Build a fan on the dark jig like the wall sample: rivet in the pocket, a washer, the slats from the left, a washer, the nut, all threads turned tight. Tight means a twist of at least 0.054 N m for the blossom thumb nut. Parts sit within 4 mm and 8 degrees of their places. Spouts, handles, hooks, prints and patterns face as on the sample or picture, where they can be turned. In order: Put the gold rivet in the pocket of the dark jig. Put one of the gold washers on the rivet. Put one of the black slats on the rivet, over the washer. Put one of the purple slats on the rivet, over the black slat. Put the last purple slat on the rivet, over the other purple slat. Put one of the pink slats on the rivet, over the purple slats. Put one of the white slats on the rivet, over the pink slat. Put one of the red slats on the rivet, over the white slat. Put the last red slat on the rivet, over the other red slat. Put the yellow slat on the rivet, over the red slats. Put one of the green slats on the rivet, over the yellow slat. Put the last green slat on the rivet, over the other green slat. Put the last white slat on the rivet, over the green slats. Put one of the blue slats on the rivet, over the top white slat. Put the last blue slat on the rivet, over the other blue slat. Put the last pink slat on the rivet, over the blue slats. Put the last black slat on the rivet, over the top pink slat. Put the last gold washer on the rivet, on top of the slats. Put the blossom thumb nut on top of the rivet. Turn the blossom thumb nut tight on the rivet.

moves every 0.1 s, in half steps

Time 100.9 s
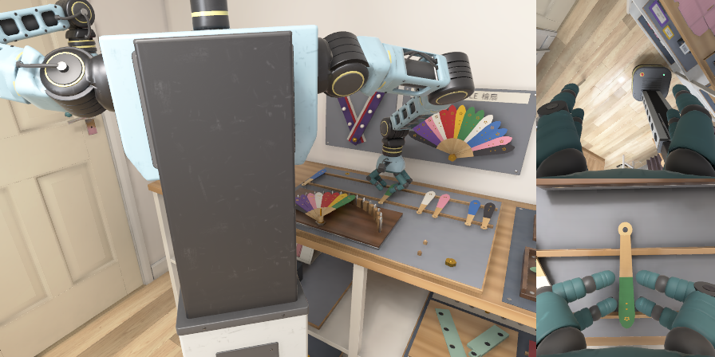C523 R596626507499600500420500560021t519482609i519518609m481519609r481482609e599527444 L390538470500600500599500516112t519566631i519434631m481434631r481566631e353499405

hold
hold
hold
hold
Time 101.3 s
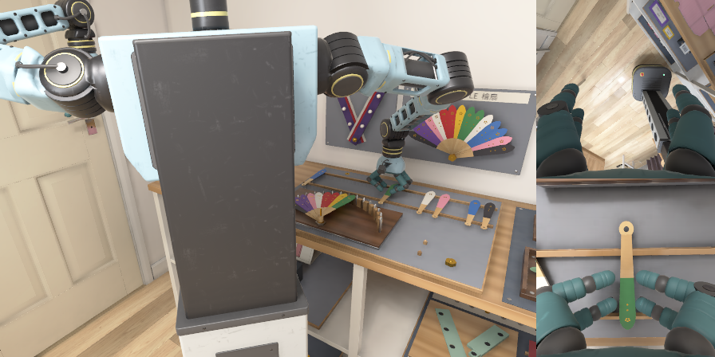C523 R596626507500600500420500560021t519482609i519518609m481519609r481482609e599527444 L390538470500600500599500516112t519566631i519434631m481434631r481566631e353499406

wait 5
R499498498
hold
hold
R497510499500498500500
R496520500
R496528500
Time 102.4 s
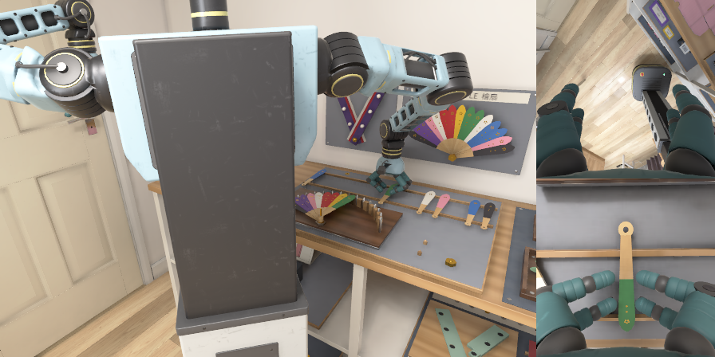C523 R596627507500600500420500560021t519482609i519518609m481519609r481482609e599528445 L390538470500600500599500516112t519566631i519434631m481434631r481566631e353499406

R497528499t500505500i500495500m500495500r500505500
hold
R499508498t500505500i500495500m500495500r500505500
Rt500505500i500495500m500495500r500505500
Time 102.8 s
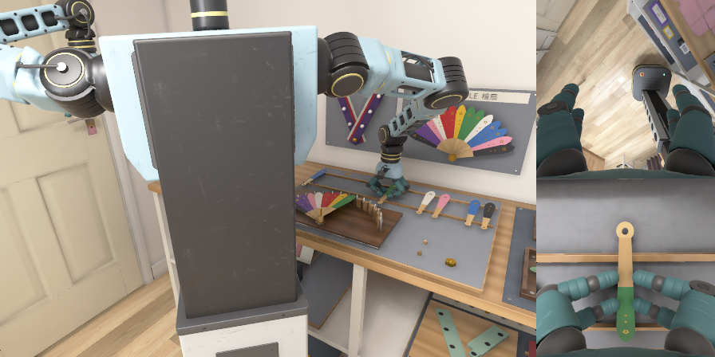C523 R595631507500600500420500559012t519486609i519514609m481515609r481486609e598530446 L390538470500600500599500516112t519566631i519434631m481434631r481566631e353499406

Rt500505500i500495500m500499500r500499500
Rt500505500i500495500m500501500r500499500
Rt500501500i500499500m500499500r500501500
Rt500502498i500497498m500497498r500504498
R499502498t500503497i500496496m500495497r500505497
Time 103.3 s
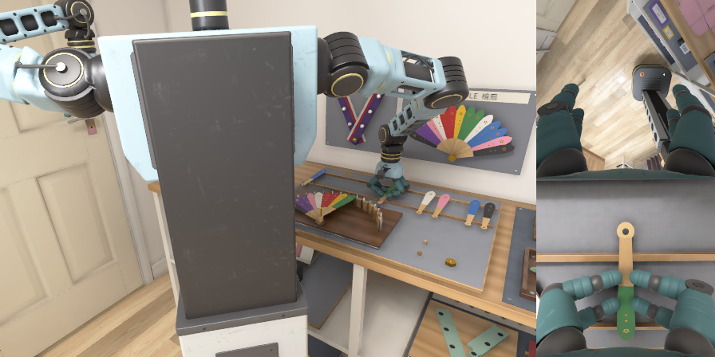C523 R595631507500600500420500559007t519489609i519512609m481514609r481487609e598530446 L390538470500600500599500516112t519566631i519434631m481434631r481566631e353499406

Ri500496497
Rt500503498r500504498
R499498498
R499490498
R495478496
R483460487500506500500
